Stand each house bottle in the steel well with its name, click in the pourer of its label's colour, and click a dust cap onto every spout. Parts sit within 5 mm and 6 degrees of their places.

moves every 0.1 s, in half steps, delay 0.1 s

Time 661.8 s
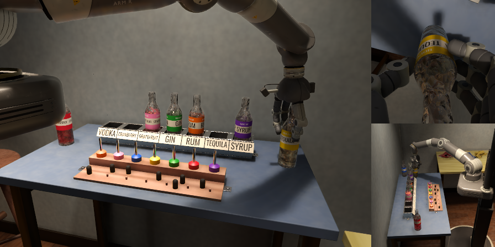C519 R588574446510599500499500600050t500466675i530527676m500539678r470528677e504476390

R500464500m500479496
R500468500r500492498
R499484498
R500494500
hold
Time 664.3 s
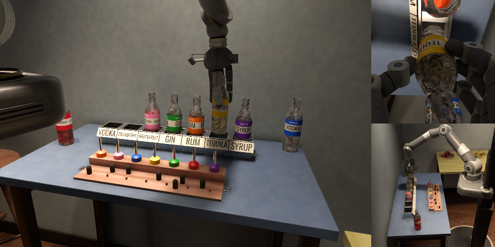C519 R532554472509600501524497597050t500467675i530524676m500540679r470527677e485439395

hold
R501512497
R501530497503500501500
R499548498
R500556500
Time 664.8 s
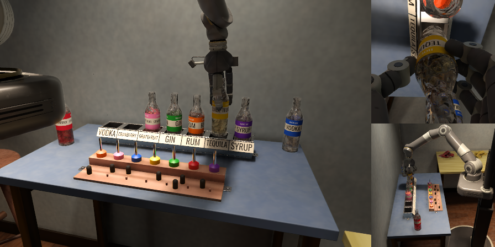C519 R532558472509600502524496597050t500467675i530524676m500540679r470527677e486440395

R498554501e516532512
R500544500e515528508
R499528498e511518507
R499514498
hold
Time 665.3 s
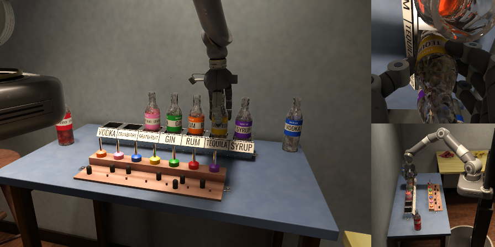C519 R533572472508600502524496597050t500467675i530524676m500540679r470527677e490448398

R498498501
Rt500519495i500496499m500478495r500493499
hold
R500500500t500514496i500497499m500483496r500495499
Rt500505499i500499500m500494499r500498499
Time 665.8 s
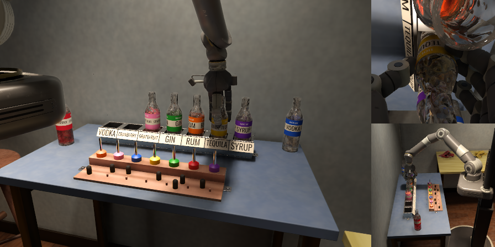C519 R533572472509600502524496597050t500466675i530524676m500540679r470527677e490448398

R499502498t500499500i500501500m500501500r500501500
Rt500498500i500503500m500502500r500502500
R501498497t500497500i500504500m500503500r500504500
R503484497t500496500i500505500m500504500r500504500
R510466497497496499500t500488500i500520501m500511499r500517500
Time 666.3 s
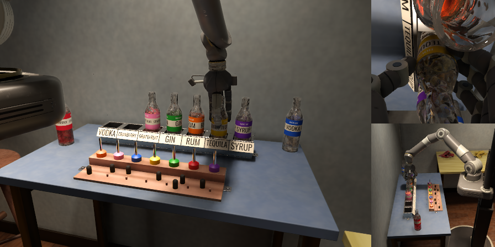C519 R533572472509600502524496597055t500464675i530526676m500543679r470529677e490448398

R528450495498486494500t500486500i500526500m500511499r500518500
R549442491497476490500i500526500m500506499
R565442488496470487500i500509500m500499499r500507500
R570446490498468486500i500499501m500496500
R570458495500468485500r500501501
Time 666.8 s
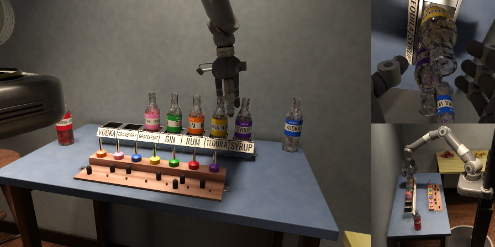C519 R543559470515599502507497600078t500451676i530554677m500552678r470547677e488443395

R570472497500468485500
R573484498501466483500i500498500
R571492500501466485500e519518481
R569496499503468484500e524522478
R572496496505468484500
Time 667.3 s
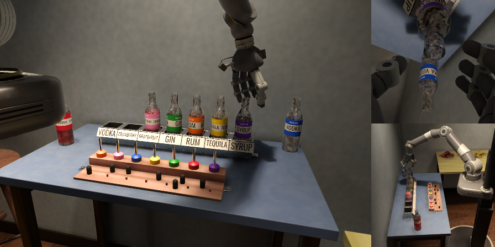C519 R563552470527596509474498597076t500450675i530549678m500549678r470549678e491445390

R572492494506468486500
R571488492506468486500
R571488492506468486500
R568490491508468487500
R556494493507474489500
